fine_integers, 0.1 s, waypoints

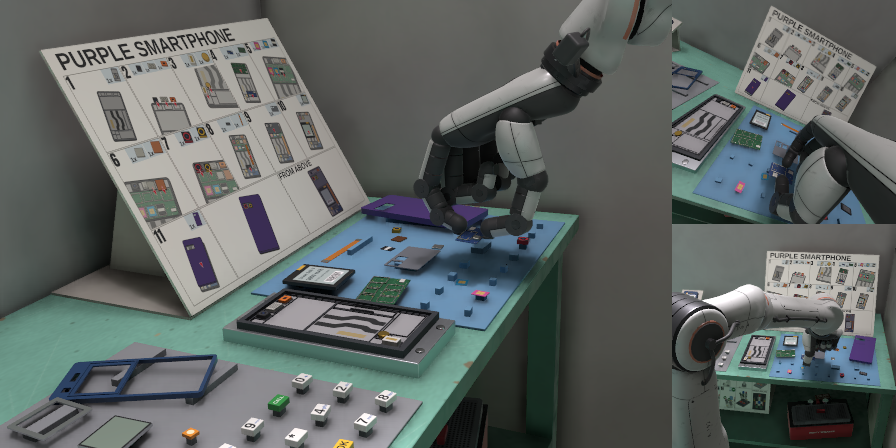R 561 -151 810, 4 15 -99, 99 -13 2, 6, tips 24 46 155, 25 84 157, 9 62 95, -14 59 85, -30 57 77. Base. Camera 281 654 1098, 47 -83 -30, -88 -47 -5
56058,-15115,80990,-22869,-20133,-2057,587,2439,4614,15465,2527,8426,15665,946,6235,9482,-1439,5871,8481,-3037,5733,7683,0,0,0

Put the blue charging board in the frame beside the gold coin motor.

56294,-8293,81245,-23066,-19892,-2104,0,2475,4959,15316,2530,8205,15560,946,6278,9430,-1451,5883,8518,-2971,5747,7691,-3,45,3
